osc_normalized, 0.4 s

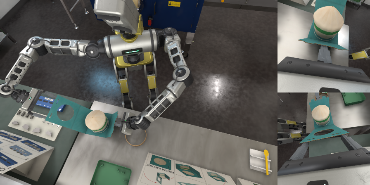R 345 -482 974, 23 66 -71, 95 -32 1, 110. L 457 -151 863, -25 -72 -64, -95 32 0, 0. Base. Camera 734 13 1711, -48 -1 -88, 13 99 -8

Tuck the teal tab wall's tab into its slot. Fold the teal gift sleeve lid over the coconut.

[0.161, 0.472, 0.248, 0.000, 0.000, 0.000, -0.99, -0.043, -0.113, 0.054, 0.000, 0.000, 0.000, 1.00, 0.000, 0.000, 0.000]
